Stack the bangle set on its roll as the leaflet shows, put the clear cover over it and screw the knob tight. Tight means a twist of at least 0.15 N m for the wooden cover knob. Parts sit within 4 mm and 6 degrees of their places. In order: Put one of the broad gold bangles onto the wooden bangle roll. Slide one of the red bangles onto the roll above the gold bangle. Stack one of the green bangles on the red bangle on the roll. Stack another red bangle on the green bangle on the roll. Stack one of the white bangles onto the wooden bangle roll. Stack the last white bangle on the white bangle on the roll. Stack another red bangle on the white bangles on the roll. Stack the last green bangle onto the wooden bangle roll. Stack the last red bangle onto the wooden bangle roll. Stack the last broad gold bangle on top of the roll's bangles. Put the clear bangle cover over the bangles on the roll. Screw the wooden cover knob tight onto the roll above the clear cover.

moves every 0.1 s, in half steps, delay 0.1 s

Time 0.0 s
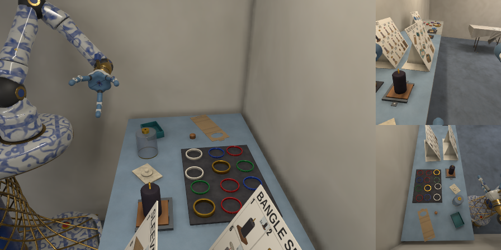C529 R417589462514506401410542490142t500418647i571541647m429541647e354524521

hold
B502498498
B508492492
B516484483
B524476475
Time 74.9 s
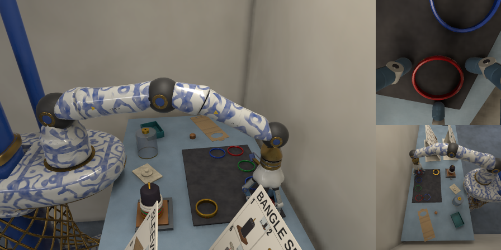C529 R558661410500600500599500487075t500454647i540523647m461523647e481572420

Rt500503500i497499500m502498500
Rt500505500i495498500m504497500
Rt500505500m504497500
Rt500505500i496497500m504498500
Rt500505500i496497500m505498500
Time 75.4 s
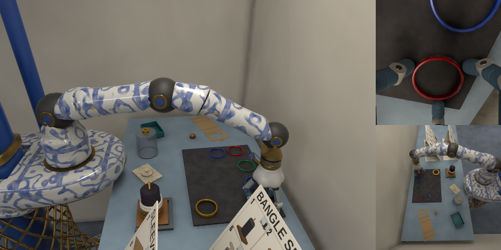C529 R558661410500600500599500487066t500459647i536521647m464520647e481572419

Rt500502500i496497500m505498500
Rt500503499i496498499m503498499
hold
hold
Rm503498499
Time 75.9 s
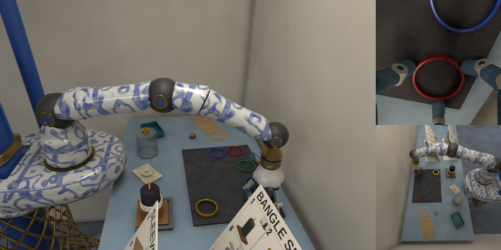C529 R558661410500600500599500487064t500460646i535520646m465520646e481572420

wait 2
R500490500
R500476500
R496452500499500494500
R490434499499500487500
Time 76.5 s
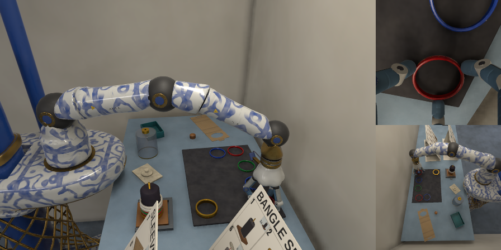C529 R558658410501600500599499487064t500460646i535520646m465520646e480567420

R481424499498502476500
R471428498496502468500
R460434497494502464500
R448440497494502464500
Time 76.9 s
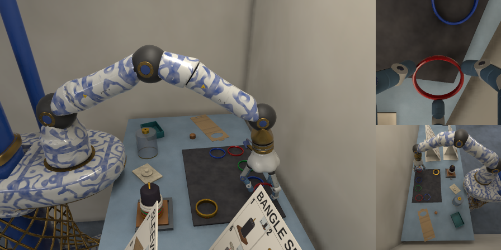C529 R554643409520598497597480486064t500460646i534520646m465520646e468541421

R435448495495504466500
R424456494497504470500
R411464492498504480500
R398470490499506494500
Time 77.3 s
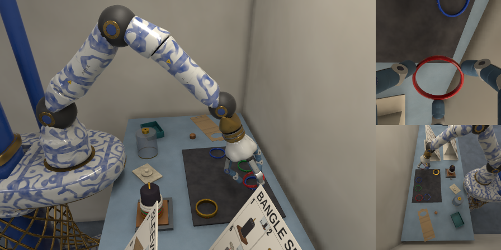C529 R540632408543590494589456484064t500460646i534520646m465520646e450522422

R394478490499506503500
R394482490500506504500
R393484488501506506500
R393484488500506509500
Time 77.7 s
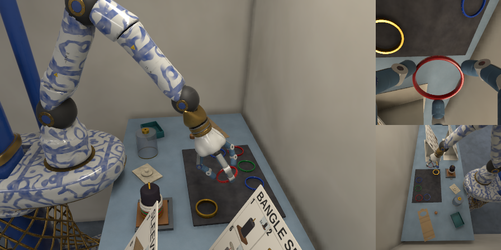C529 R521627406544589491587455482064t500460646i534520646m465520646e437514423

R393484488500506512500
R396482489502506515500
R412484489505506525500
R426488491508506535500
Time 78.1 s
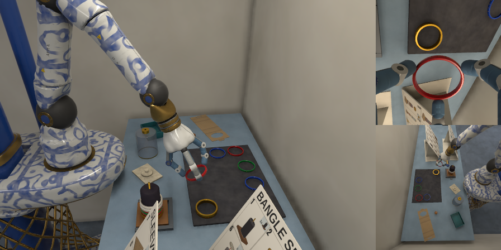C529 R499623404539592490589460478064t500460646i534520646m465520646e420507425

R435490490511504540500
R432490489512504539500
R421498489510502535500
R414512488508502532500
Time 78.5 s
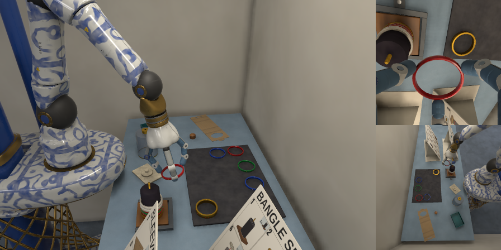C529 R481621402513599496595486473064t500460646i534520646m465520646e414506425

R432538492507502521500
R460558494504502511500
R482554496
R493536499
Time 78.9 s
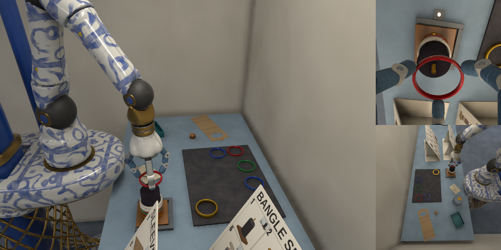C529 R469628400501600500596499472064t500460646i534520646m465520646e417507424

R498516501
hold
hold
hold
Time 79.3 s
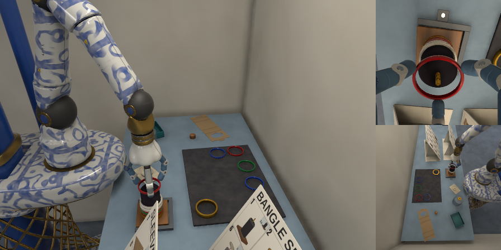C529 R468633400500600500596500472064t500460646i534520646m465520646e421508422

R500502500
R501506502
R501508502
R501508502
hold
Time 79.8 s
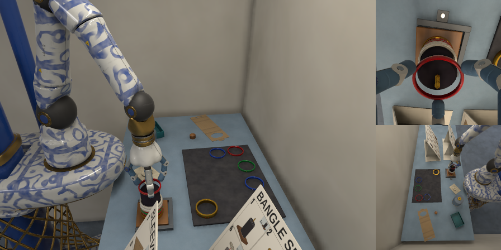C529 R468634401500600500596500472064t500460646i534520646m465520646e422508422

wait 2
R497500499
hold
R497500499
hold
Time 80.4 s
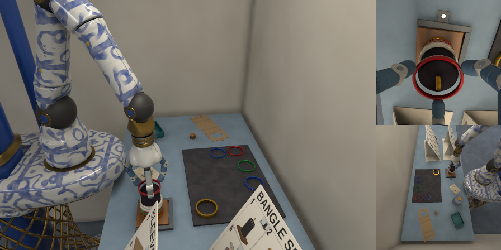C529 R468634401500600500596500472064t500460646i534520646m465520646e422508422

R500500500
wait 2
R500504500
R501510502
R501514502
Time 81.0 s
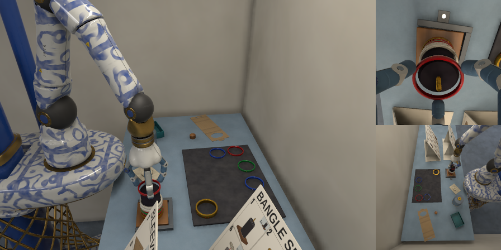C529 R468635401500600500596500472064t500460646i534520646m465520646e423508422

R500516500
R500526500
R500534500
R500536500
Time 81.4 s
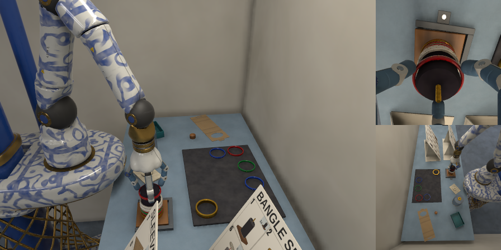C529 R468640401500600500596500472064t500460646i534520646m465520646e426509421

R500528500t500502500i498498500m502498500
R500516500t500501500i499499500m501499500
Rt500499500i501500500m499500500
Rt500499500i501501500m499501500
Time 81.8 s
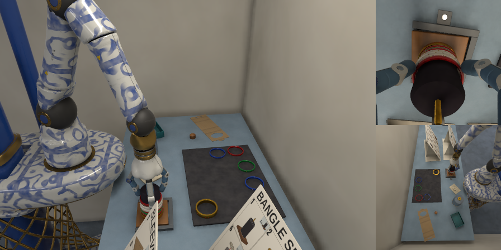C529 R468645401500600500596500471064t500460647i535520647m465520647e431512419

Rt500498500i502501500m498501500
Rt500497500i502502500m498502500
Rt500496500i503502500m497502500
hold
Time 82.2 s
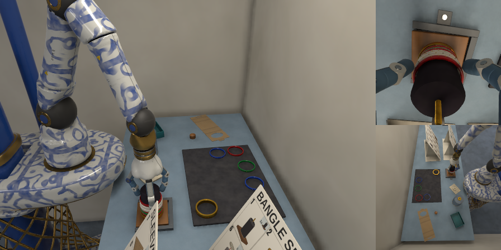C529 R468645401500600500596500471069t500457647i537522647m463521646e431512419

Ri502501500
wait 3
R500486500
R500470500
R500444500
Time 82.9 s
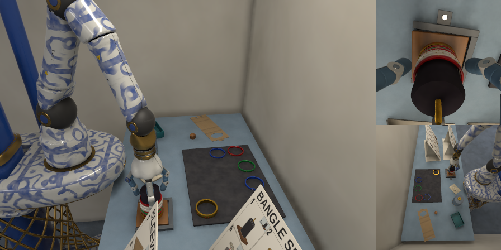C529 R468644401500600500596500472074t500455646i539523647m461522646e430511419

R505422504
R526418518499500498500
R552430535498498492500t500499500i501500500m499501500
R572460552497498481500
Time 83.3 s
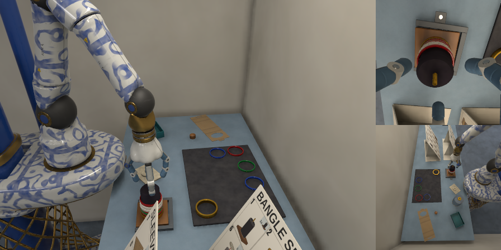C529 R472628403502600499596498472074t500455646i539523647m461522646e417506425

R580488558496498472500
R579506559497496465500
R574514555498496463500t500499500
R575516557500496463500
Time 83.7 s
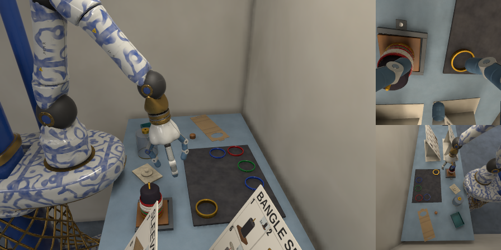C529 R488625415522598496594478474075t500454646i540523647m460523646e419507427

R582518562502496467500
R589520565505494477500
R591520566506494485500i501501500m499500500
R594520567507494492500
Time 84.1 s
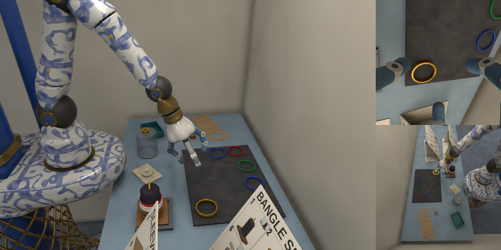C529 R504628426539592498589461476076t500453646i540523647m460523646e427509429

R594520567506496494500
R593520565505496497500
R593522565505494504500
R587522559502496517500
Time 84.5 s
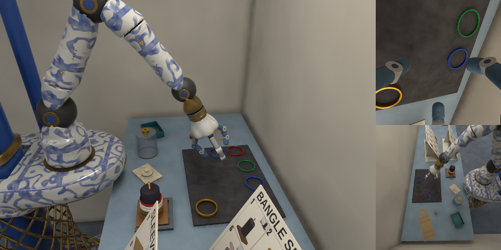C529 R523632440542591503589459477077t500453646i540523647m460523646e442516434

R579522552500496530500
R572526547497496536500
R567532543495498537500
R563542540494500535500
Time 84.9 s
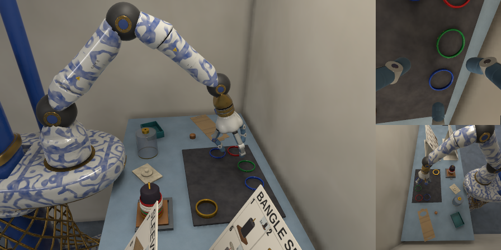C529 R541638452520598503596481481077t500453646i540524647m460523646e464536442

R553550534495500532500
R533552523497498520500
R517546511499500507500
R506526503
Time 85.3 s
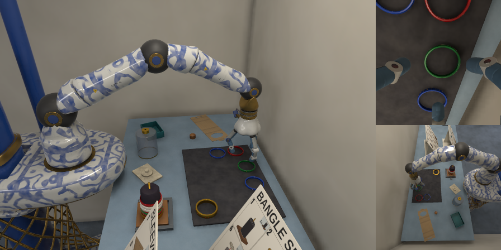C529 R550649459500600500598500481077t500453646i540524647m460523646e476557445

hold
hold
hold
R504518495t500501500i499499500m501500500
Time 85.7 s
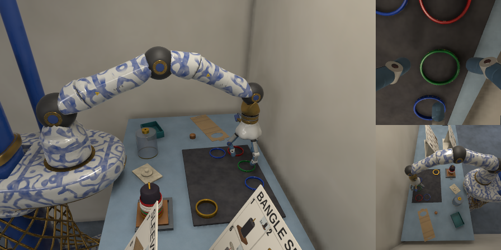C529 R550651459500600500598500481077t500453646i540524647m460523646e476558445

R509538491
R509550491t500503500i496497500m504498500
R506550494t500501500i499500500m501500500
R504538498
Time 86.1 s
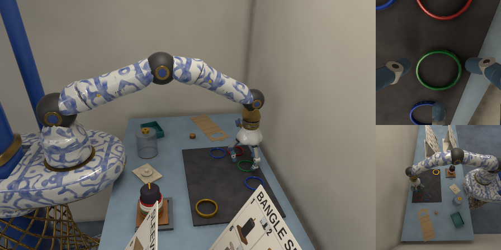C529 R552657458500600500598500481074t500455647i539522647m461523646e478562445

R502524499i501501500
R500518500t500503500i498499500m502499500
Rt500505500i496498500m504498500
hold
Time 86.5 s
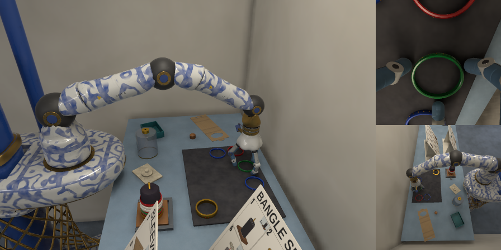C529 R552661457500600500598500481071t500455646i537522646m462522646e479566445

hold
Ri496498500
Rm504498501
Rt500500501i496498501
hold
Ri496498500m504498500
Ri495498500m505498500
hold
Ri495498500
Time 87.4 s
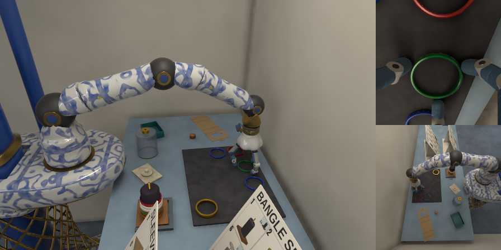C529 R552661457500600500598500481068t500454647i535520647m464520646e479566445

Ri495497500m504498500
Rm504498500
Ri495497500m504498500
Ri499500500
Rm504498500
Rt500503500i496498499
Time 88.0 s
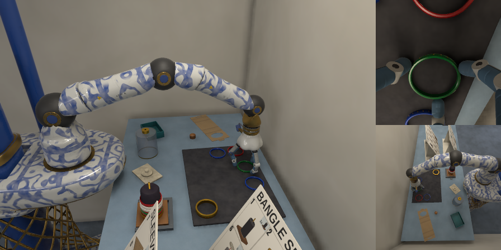C529 R552661457500600500598500481065t500454647i532518646m466519646e479566445

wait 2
R498506501t500503500
R498492501
R495462498502498492500
R491430496504500482500i496497499
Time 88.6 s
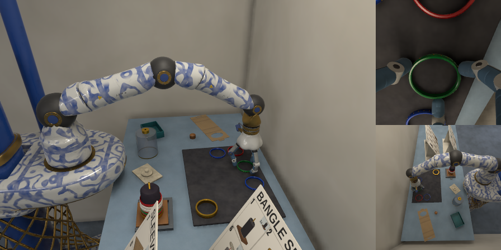C529 R552659457502600501598498481064t500455647i532518646m467519647e478562445

R483418489505500472500
R472424483504500466500
R461432476505502463500
R451440470505502463500
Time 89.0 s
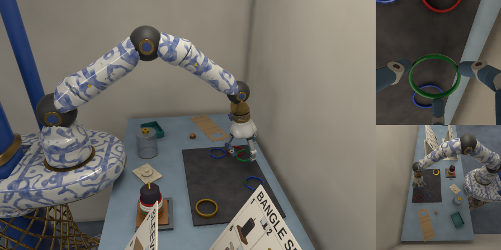C529 R547642454526597504595476480063t500455647i531518646m467519647e465537442

R439450460504502466500
R428456453502502471500
R418464447498504485500
R411474442496504497500
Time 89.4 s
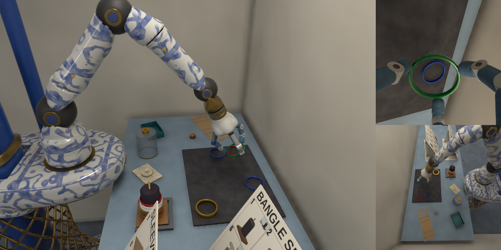C529 R536633446545589505588457478063t500455647i531518646m467519647e451523437

R409480438496504505500
R408482437495506507500
R407482435495506507500
R407482435495504507500
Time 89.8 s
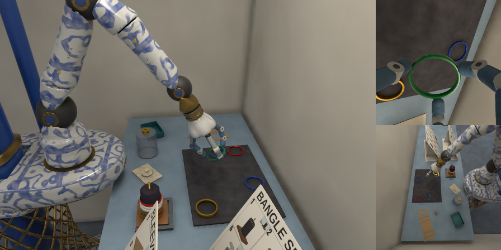C529 R517628433544590501587458476063t500455647i531518646m467519647e436513432

R407480435494504510500
R411482437494506515500
R415482442496506525500
R422484442498504533500
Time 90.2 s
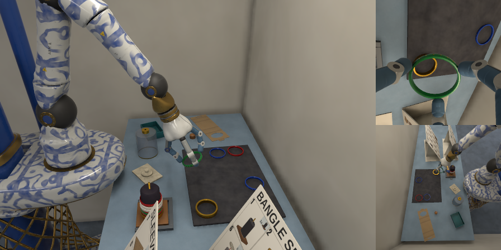C529 R495624418535594496590465474063t500455647i531518646m467519647e417506428

R431484445501504538500
R433486448504504541500
R426494445505502538500
R421506441504502532500
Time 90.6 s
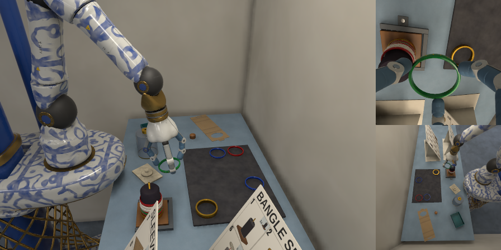C529 R481621409513599498595487473063t500455647i531518646m467519647e414506427

R435534453504502523500i497498500m504499499
R459558472
R483556486501500506500
R494536494
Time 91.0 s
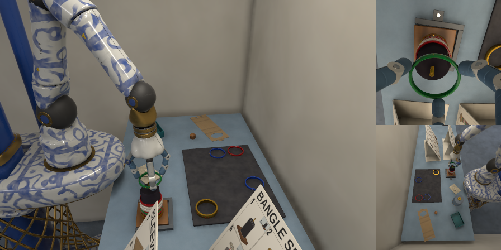C529 R470629401501600500596499472063t500455647i532518647m467519647e418507424

R499518498
hold
hold
Ri495498499
R500500500
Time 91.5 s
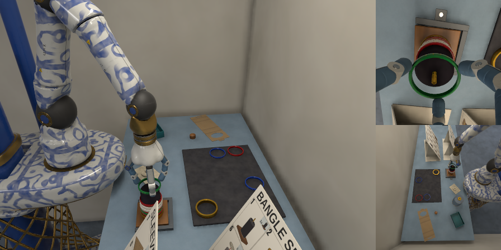C529 R469633400500600500596500472063t500455647i532518647m468519647e422508422

R498502501
R498504501
R500506500
R500506500
R500504500
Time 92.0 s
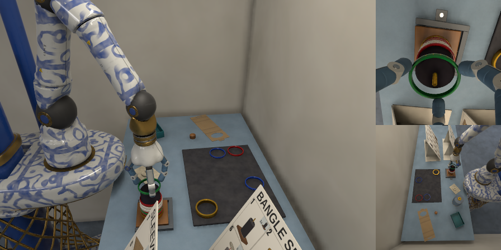C529 R469634400500600500596500472063t500455647i532518647m467519647e423508422

hold
hold
R500506500
R500510500
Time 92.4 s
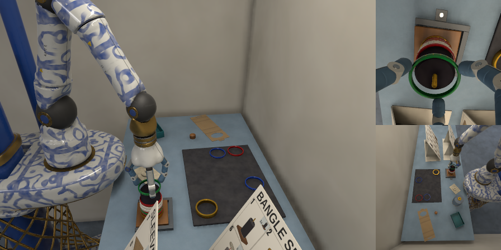C529 R469634400500600500596500472063t500455647i532518647m467519647e423508422

R500512500
R499514498
R500520500
R500524500m502498500
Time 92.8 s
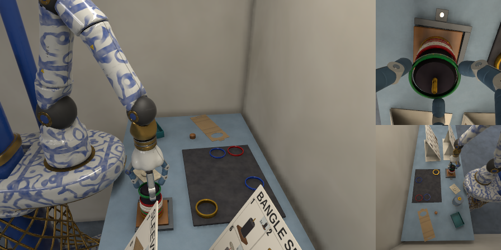C529 R469637400500600500596500472063t500455647i532518647m467519647e425509421

R500528500
R500526500i497499499m502499499
R500516500t500501500i499499500m501500500
Rt500499500i501500500m500501500
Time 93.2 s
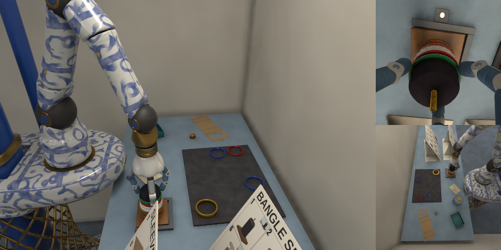C529 R469643400500600500596500472064t500455647i531518647m467519647e430511420

Rt500498500i502500500
Rt500498500i502501500m499501500
Rt500497500i502501500m498501500
Rt500498500i506504500m494503500
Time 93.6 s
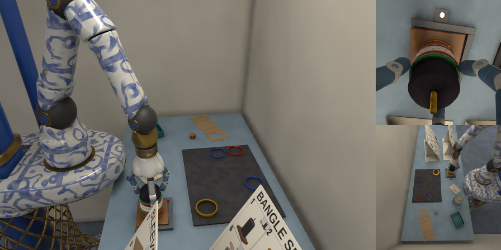C529 R469643400500600500596500472067t500453647i533519647m466520647e431511419

Rt500501500i506504500
Rt500503500
hold
hold
R500488500
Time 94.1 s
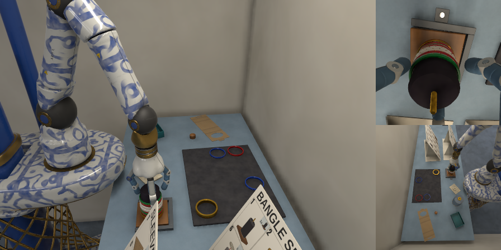C529 R469643400500600500596500472075t500454647i539523647m461523647e431511419

R500472500
R500446500
R506426506
R524424528500502496500
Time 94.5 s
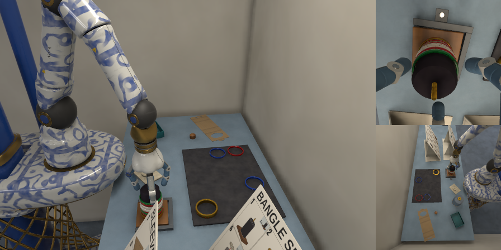C529 R469637400500600500596500472075t500454647i539523647m461523647e425509421

R544436551498502492500
R559466570498502483500
R569492579498504476500
R568510581501504470500
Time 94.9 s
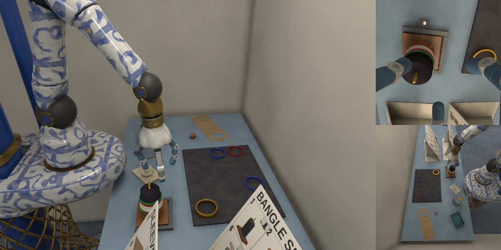C529 R479624412509600498595491470075t500454647i539523647m461523647e417506427

R568518581503504464500t500499500i501500500
R568520581506506465500
R569520583510506469500
R572520584512504475500
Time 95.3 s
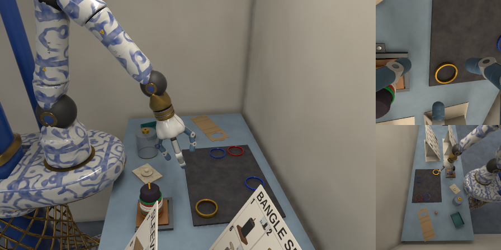C529 R494628428531595499589470466076t500454647i540523647m461523647e422508431

R571518582513504482500i501501500m499501500
R571520582514504488500
R572520581512504493500
R575520582511504496500
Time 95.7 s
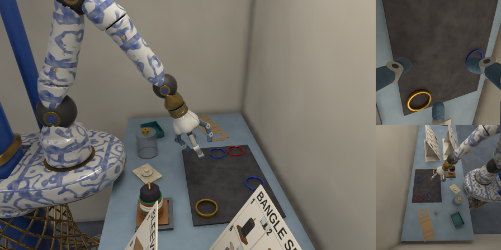C529 R507631444541591505585464461077t500453647i540523647m460523647e431511435

R572520581511504499500
R572520581509504504500
R574520580508504510500e563546536
R567522572502504520500e566554537
